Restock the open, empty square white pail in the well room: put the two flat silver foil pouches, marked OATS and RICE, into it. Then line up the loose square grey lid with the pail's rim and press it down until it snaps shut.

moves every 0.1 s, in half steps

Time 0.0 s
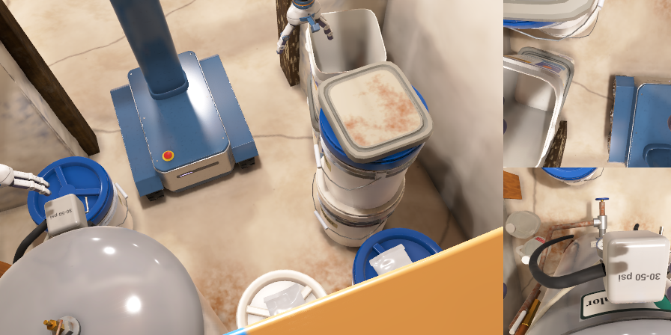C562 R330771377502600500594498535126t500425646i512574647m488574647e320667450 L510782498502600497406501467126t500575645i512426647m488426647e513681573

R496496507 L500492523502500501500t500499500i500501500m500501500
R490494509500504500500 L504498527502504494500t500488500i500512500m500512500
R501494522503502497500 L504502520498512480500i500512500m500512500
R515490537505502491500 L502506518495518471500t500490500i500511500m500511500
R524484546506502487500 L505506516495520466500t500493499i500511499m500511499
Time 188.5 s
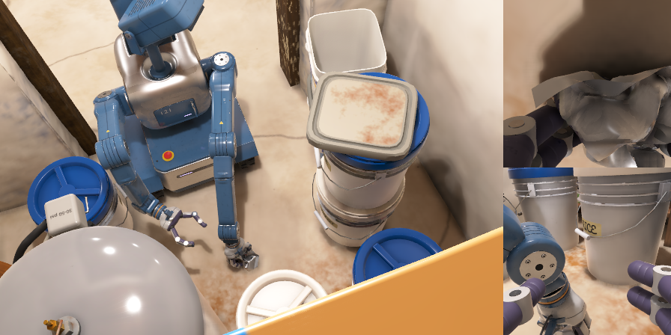C562 R407939415585520451450500414066t500458646i512540646m488540646e353847456 L439999407505598480571510570049t500562646i512496647m488498648e435889482

Lt500482500i500506497m500507496
Lt500479500i500509496m500510495
Lt500483499i500509496m500510495
Lt500488499i500508497
L499494504t500490498i500506498m500504498
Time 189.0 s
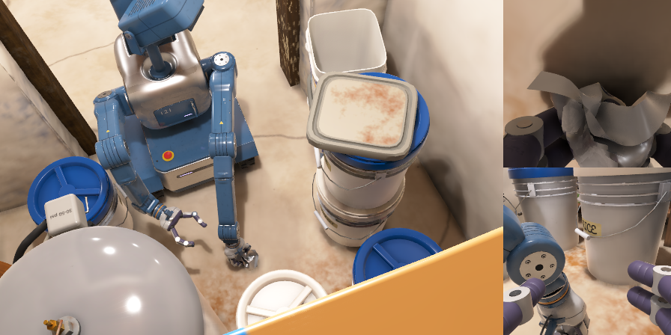C562 R407939415585520451450500414066t500458646i512540646m488540646e353847456 L439999407505598480571510570016t500539645i512506643m488507643e435889482

Lt500491499
Lt500492499
Lt500493499
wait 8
R500492500e504510493 L501490504e505524504
R500478500e504496493 L501476504e505510504
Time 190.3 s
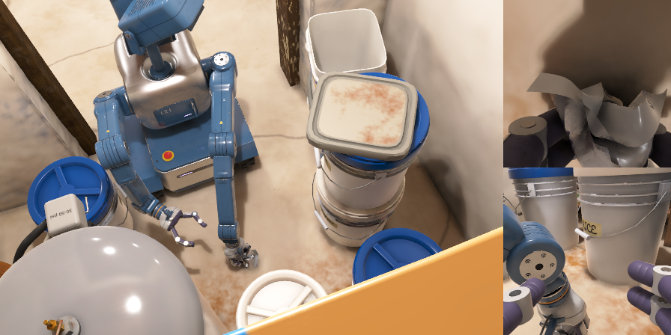C562 R407939415585520451450500414066t500458646i512540646m488540646e353846456 L439999407505598480571510570011t500535645i512507643m488507643e435888482

R499462502e504478493 L499458504e505492504
R499448502e504466495 L499446504t500495499e504478501
R499438502e503458499 L498436506e504468501
R499444502e503462497 L498442506e504474501
R499448502e502466494 L499444504e506478502
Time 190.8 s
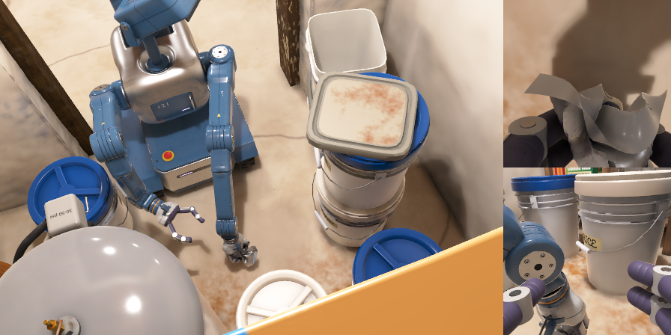C562 R407926415585519451450500414066t500458646i512540646m488540646e352834456 L439986407505598480571510570009t500533644i512507643m488507643e435875481

R499456502e503472492 L498454506e506488502
R499454502e504472493 L499452504e508488503
R499462502e506480489 L499460504e507498504
R500478500e506494487 L501476504e509514505
hold
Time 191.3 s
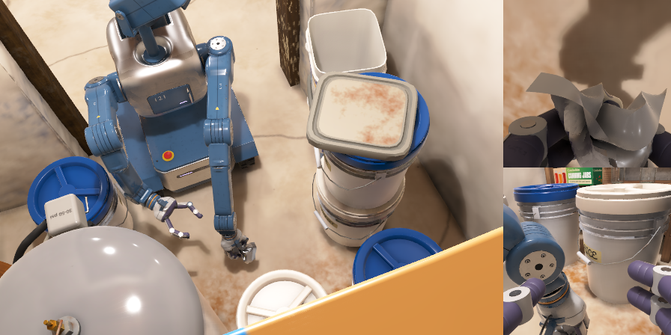C562 R407917415585520451450500414066t500458646i512540646m488540646e353824456 L439977408505598480571510570009t500533644i512507643m488507643e435866482

R499498502
hold
hold
hold
hold
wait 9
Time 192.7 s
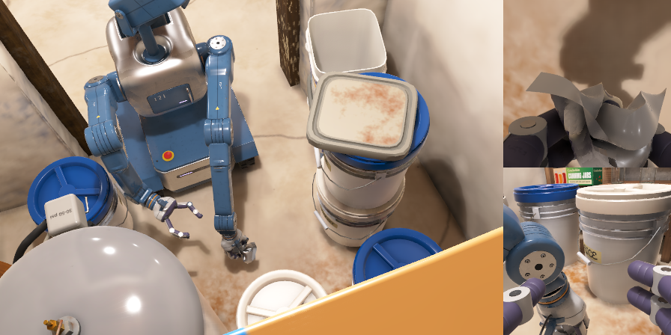C562 R407917415585520451450500414066t500458646i512540646m488540646e353824456 L439977407505598480571510570009t500533644i512507643m488507643e435866482

hold
hold
hold
hold
hold
hold
hold
hold
hold
hold
hold
Lt500496500
hold
hold
Lt500496499
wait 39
R499496502 L498492506
R499490502 L498486506
R499482502e504500495 L499480504e505518504
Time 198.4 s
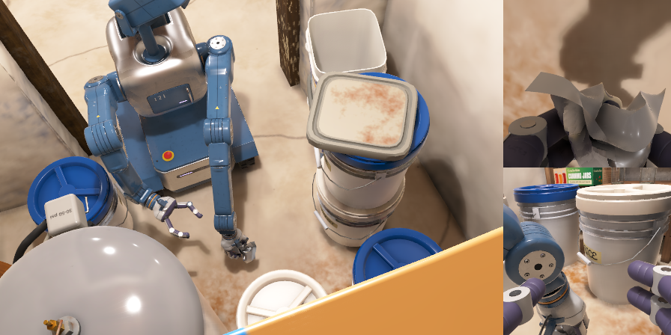C562 R407916415585520451450500414066t500458646i512540646m488540646e353824456 L439976408505598480571510570008t500532644i512507643m488507643e435865481

R499476502e504492493 L499472504e507512504
R499468502e505486491 L499466504e507504504
R499462502e504480493 L499460504e507498504
R499456502e504474493 L498454506e507492504
R499450502e504468495 L500448506e506484502
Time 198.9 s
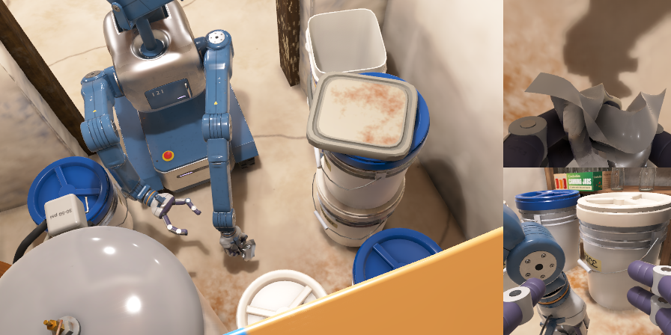C562 R407908415585520451450500414066t500458646i512540646m488540646e353815456 L439968407505598480571510570008t500532644i512507643m488507643e435857482

R499444502e503462497 L498440506e506476502
R499442502e503460499 L498438506e506476502
R500448500e504466495 L498444506e506482502
R499452502e503470492 L498450506e508490503
R499452502e503470492 L498450506e508490503
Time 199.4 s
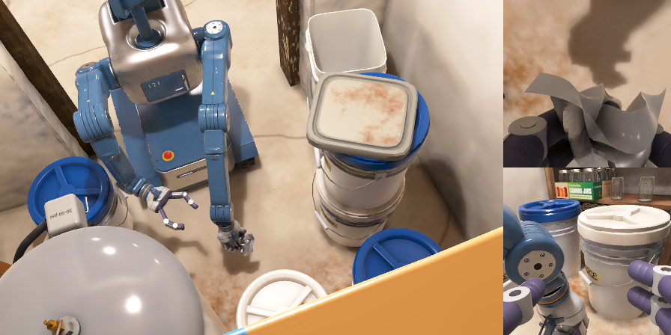C562 R407894415585520451450500414066t500458646i512540646m488540646e352802456 L439955408505598480571510570008t500532644i512507643m488507643e435842481

R499450502e504470493 L499448504e508490503
R499450502e504468493 L499448504e508488503
R499452502e504470493 L498450506e508490503
R499452502e504470493 L498450506e508490503
R499450502e504468493 L498448506e508488503
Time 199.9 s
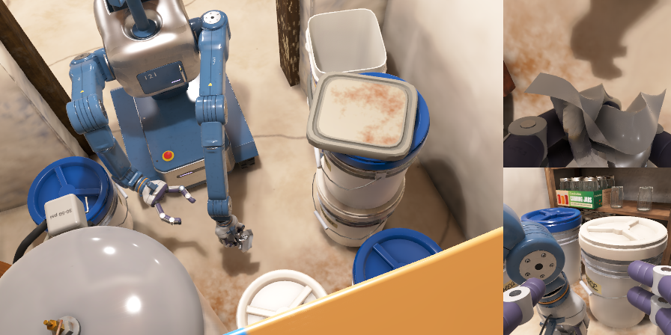C562 R407882415585520451450500414066t500458646i512540646m488540646e352790456 L439942407505598480571510570008t500532644i512507643m488507643e434830481

R499450502e504468493 L498448506e508488503
R499450502e504468493 L498448506e508488503
R499454502e504472493 L498450506e509492503
R499452502e504470493 L498448506e508490503
R499454502e504472493 L498450506e509492503
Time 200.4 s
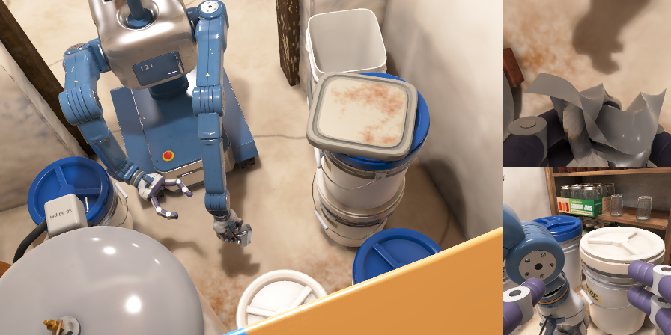C562 R407870415585520451450500414066t500458646i512540646m488540646e352778456 L439930408505598480571510570008t500532644i512507643m488507643e434818481

R499450502e502470494 L498448506e509490503
R499454502e503472492 L498452506e509494503
R499452502e504470493 L498448506e509492503
R499454502e505472491 L498450506e509496503
R499452502e504472493 L498450506e509494503
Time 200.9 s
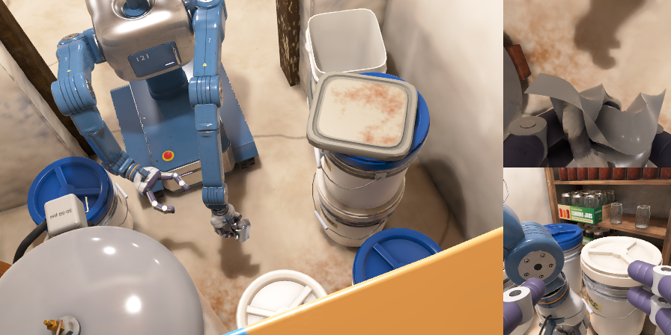C562 R407858415585520451450500414066t500458646i512540646m488540646e352766456 L439918407505598480571510570008t500532644i512507643m488507643e434805481

R499452502e504472493 L498450506e509496503
R499450502e504470495 L498448506e509492503
R499456504e504474493 L498452506e509498503
R499458504e504476493 L498454506e509500503
R499456502e504474493 L498452506e509498503
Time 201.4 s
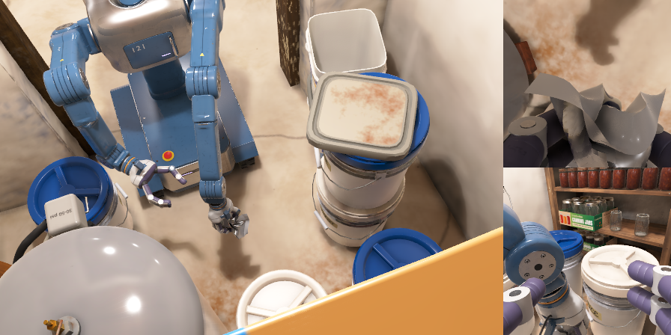C562 R407848415585520451450500414066t500458646i512540646m488540646e352754456 L439908407505598480571510570008t500532644i512507643m488507643e434794481

R499456502e504474493 L498452506e509498503
R499456504e504476493 L498454506e509500503
R499460504e504478493 L497458508e509504503
R499458502e504476493 L497456508e509502503
R499458502e505476491 L498454506e509502503
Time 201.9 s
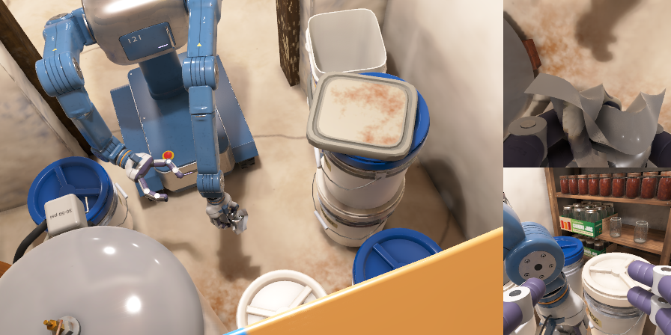C562 R407836415585520451450500414066t500458646i512540646m488540646e352743456 L439896407505598480571510570008t500532644i512507643m488507643e434783481

R499454502e504474493 L498450506e509498503
R499454502e504474493 L497452508e509500503
R499456504e504476493 L497454508e509502503
R499460504e505478491 L497458508e511506504
R499466504e506484489 L498462506e511512504
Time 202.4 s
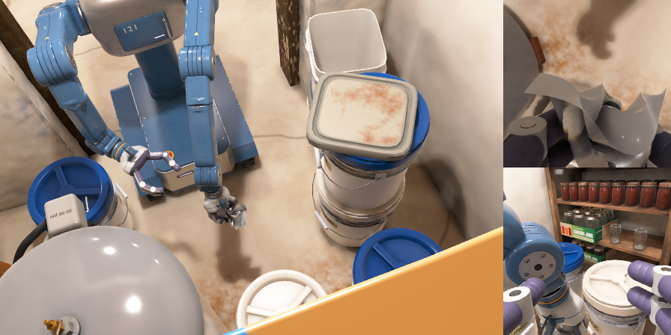C562 R407825415585520451450500414066t500458646i512540646m488540646e352733456 L439886407505598480571510570008t500532644i512507643m488507643e434772481

R501472503e506490487 L498468506e511520504
R499478502e506498489 L497474508e511526504
R499484502 L497482508
hold
hold
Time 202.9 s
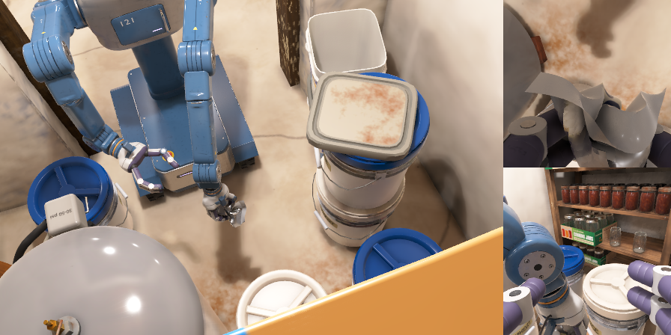C562 R407821415585520451450500414066t500458646i512540646m488540646e353728456 L439881407505598481571510570008t500532644i512507643m488507643e434768481

hold
hold
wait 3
L510484514504496501500
L525474525508494501500
L540464545510490501500
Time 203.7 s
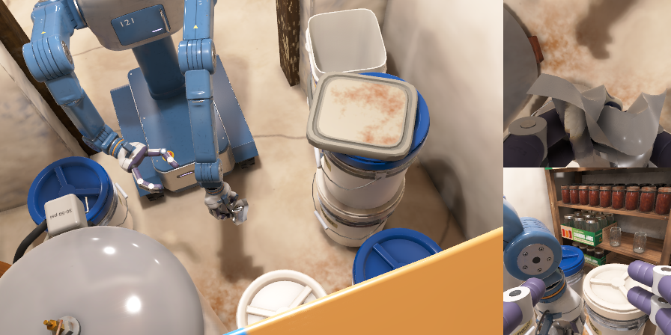C562 R407821415585520451450500414066t500458646i512540646m488540646e353728456 L441880408505598482569509571008t500532644i512507643m488507643e436765481

L549460566513486500500
L558456579513484498500
L558456583514484496500
L558456585512484496500
L559454586510484495500
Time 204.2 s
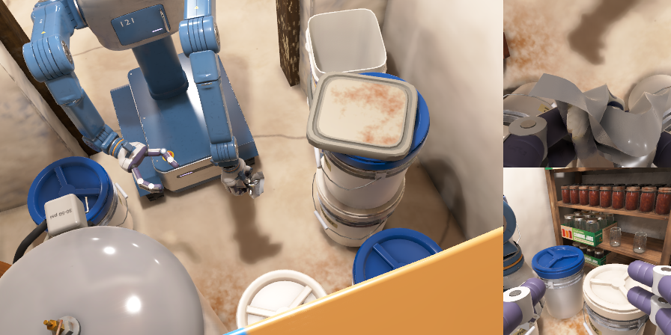C562 R407821415585519451450500414066t500458646i512540646m488540646e353728456 L456869428509599494559499581008t500532644i512507643m488507643e441746483

L558454585510484495500
L559454588510484495500
L556452589512484496500
L555450586512484496500
L551448585511484498500
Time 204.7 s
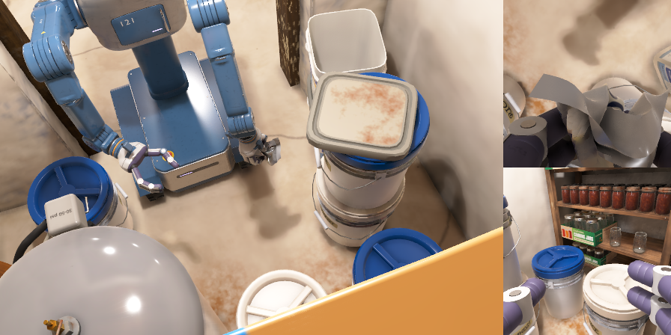C562 R407821415585519451450500414066t500458646i512540646m488540646e353728456 L470859448512599503548492587008t500532644i512507643m488507643e449729490

L550444589511484499500
L547442586513482500500i500502499
L546438588515482501500
L542434586516482503500
L540434586516482503500
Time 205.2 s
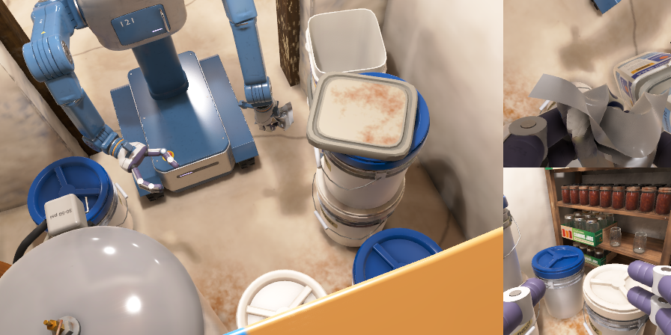C562 R407821415585519451450500414066t500458646i512540646m488540646e353728456 L482845470509599514535484592008t500532644i512507643m488507643e465714505

L540430588518482504500
L538432587518482504500
L538432587520484503500
L542432588520484503500
L547434590523484501500
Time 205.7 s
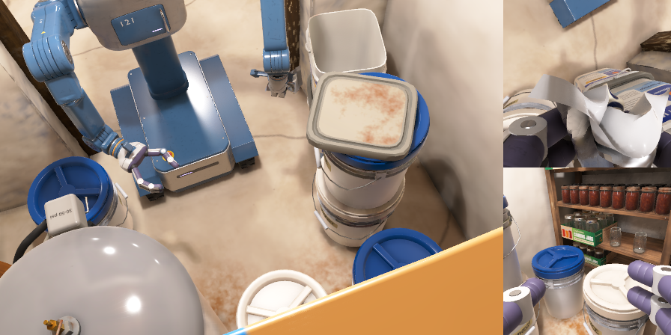C562 R407821415585519451450500414066t500458646i512540646m488540646e353728456 L492826493500595530521471593007t500532644i512507643m488507643e484707531

L552438590523482501500
L560444590523482500500
L567452588524480498500
L578460588528476499500
L584472582528472499500
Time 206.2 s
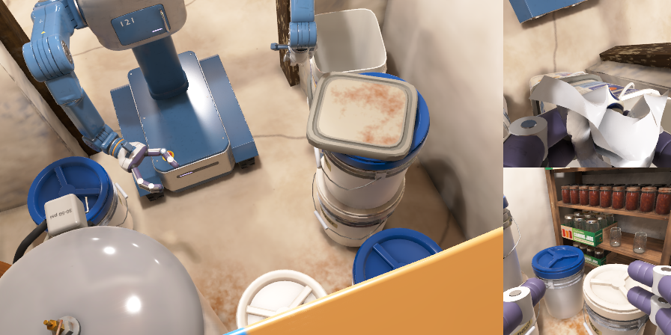C562 R407820415585519451450500414066t500458646i512540646m488540646e353728456 L506813514492589546507455589007t500531644i512508643m488507643e503719560

L587486574528468499500
L585500567526466498500
L587508561524464498500
L586514559520464496500
L591520556517464493500
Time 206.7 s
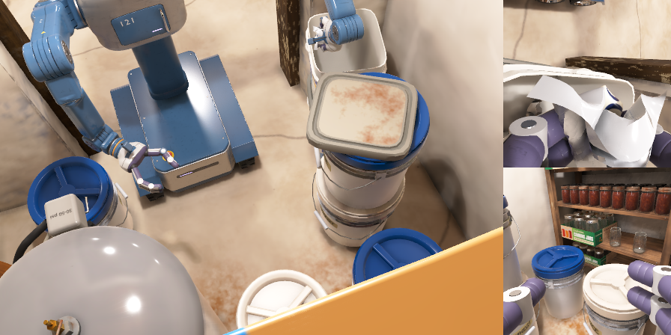C562 R407821415585520451450500414066t500458646i512540646m488540646e353728456 L528814528476578557482438577007t500531644i512508643m488507643e510734565

L591524554514466490500
L594530553513468486500
L590536552510472482500
L579552554509480480500
L559568556508486482500
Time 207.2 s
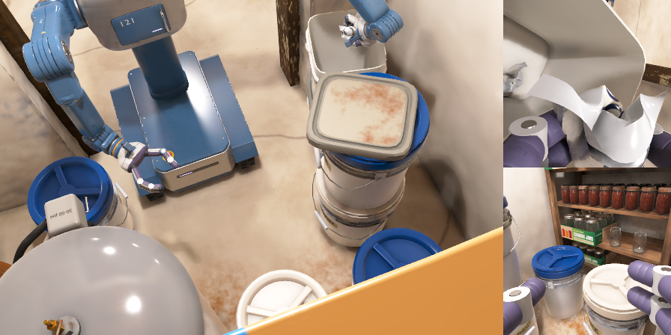C562 R407821415585520451450500414066t500458646i512540646m488540646e353728456 L548823538468576557459435564007t500531644i512508642m488507643e513742555

L532584553505494485500t500497500
L512596546498502489500
L495600539491506490500
L492600531484506490500t500497500
L491600526479504488500
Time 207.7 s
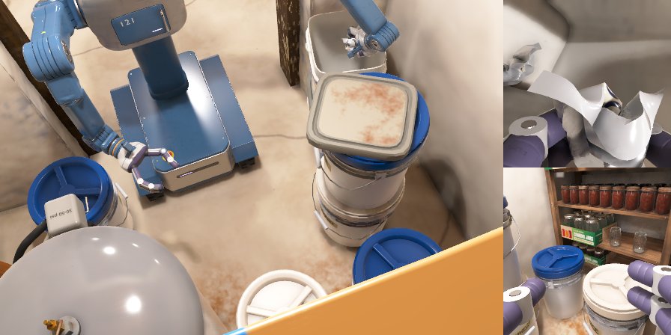C562 R407820415585520451450500414066t500458646i512540646m488540646e353728456 L555851548475580554452441565006t500531644i512508642m488507643e514753553

L489600526473502487500
L490602524470500483500
L492598518469498481500t500497499
L498594512470502477500
L501588509471506473500
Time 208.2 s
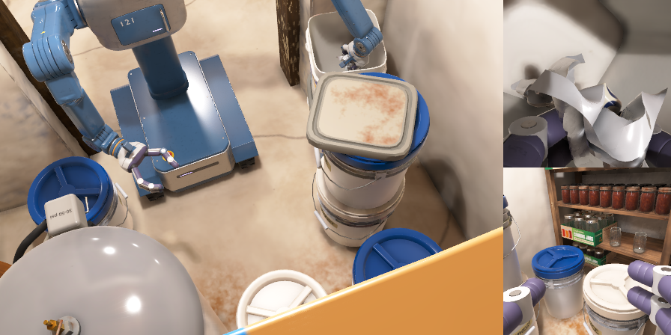C562 R407820415585520451450500414066t500458646i512540646m488540646e353728456 L554876552486593535446463576006t500530644i512508643m488507643e516760559

L503578503476508473500
L502566501481510476500
L500548500486510480500
L496536501489510483500
L494526500491510489500
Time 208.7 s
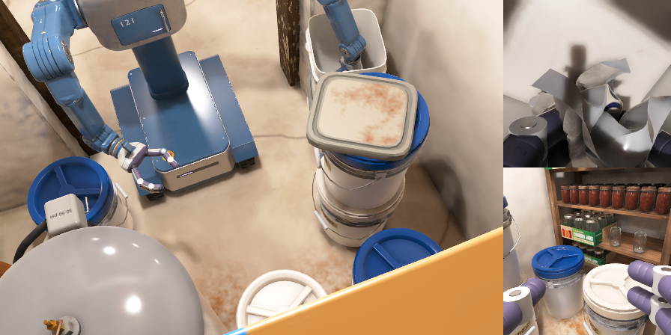C562 R407821415585520451450500414066t500458646i512540646m488540646e353728456 L556897551508598518448489585006t500530644i512507643m488507643e515767555

L494522500493508489500
L494512500
L493500502497502497500
hold
hold
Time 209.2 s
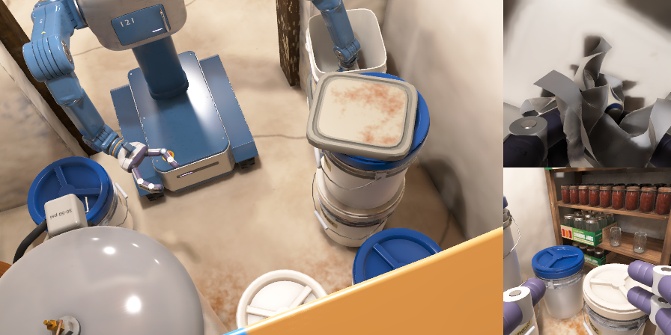C562 R407821415585520451450500414066t500458646i512540646m488540646e353728456 L555901551514598514451494587006t500530644i512507643m488507643e515769552

hold
hold
hold
hold
hold
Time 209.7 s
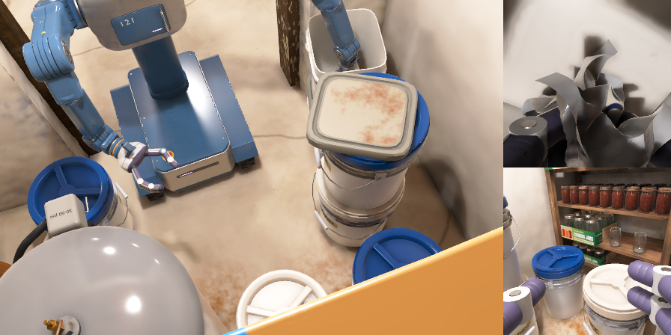C562 R407820415585520451450500414066t500458646i512540646m488540646e353728456 L555901551514598514451494587006t500530644i512507643m488507643e515769552

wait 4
Lt500500501i500497501m500498500
Lt500507502i500476506m500477505
Lt500516502i500458506m500459505
Lt500517501i500458503m500458503
Lt500512500i500471499m500470499
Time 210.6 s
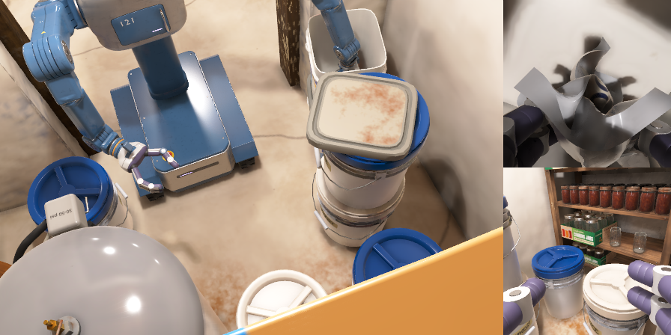C562 R407820415585520451450500414066t500458646i512540646m488540646e353728456 L555901551514598514451494587054t500543646i512472649m488472649e515769552

Li500480498m500480498
Li500488498m500489498
Li500493499
hold
hold
hold
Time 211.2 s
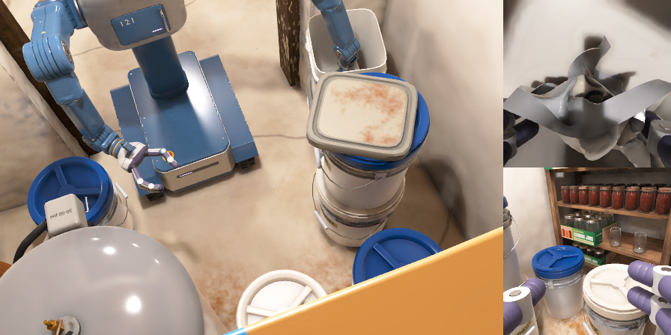C562 R407820415585520451450500414066t500458646i512540646m488540646e353728456 L555901551514598514451494587079t500549646i512453647m488453647e515769552

hold
hold
hold
hold
hold
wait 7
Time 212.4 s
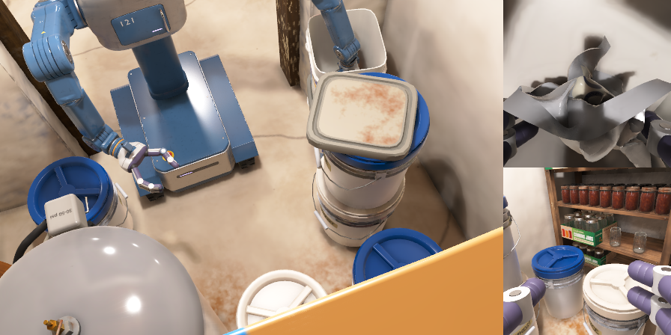C562 R407820415585520451450500414066t500458646i512540646m488540646e353728456 L555901551514598514451494587079t500549646i512453647m488452647e515769552

hold
hold
hold
hold
hold
